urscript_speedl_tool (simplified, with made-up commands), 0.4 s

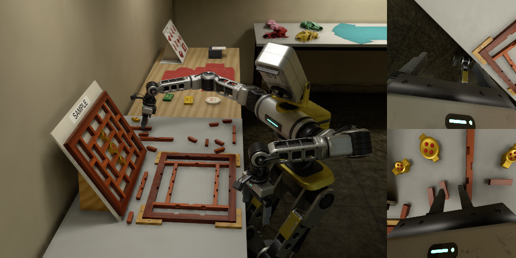R -283 970 1846, -30 95 -3, -8 0 100, 33. L 184 849 1012, 0 100 0, -42 0 91, 110. Base. Camera 1028, -1 48 88, 100 2 0

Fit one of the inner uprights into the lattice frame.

right: speedl(in_tool([0.060, 0.105, 0.021, -0.12, 0.08, 0.36]), a=5)
right: rq_move(180)
left: speedl(in_tool([0.000, 0.000, 0.000, 0.00, 0.00, 0.00]), a=5)
left: rq_move(0)
set_base([0.000, 0.000, 0.000])
